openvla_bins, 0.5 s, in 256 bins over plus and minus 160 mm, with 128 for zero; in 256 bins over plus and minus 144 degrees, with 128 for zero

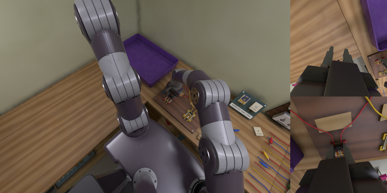R 177 -4 811, 0 47 88, 70 63 -34, 29. L -197 -150 734, 0 48 88, 100 -5 3, 34. Base. Camera 740, 0 -48 -88

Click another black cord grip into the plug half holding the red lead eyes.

128 132 134 128 128 128 51 128 128 127 128 128 128 92 128 128 128
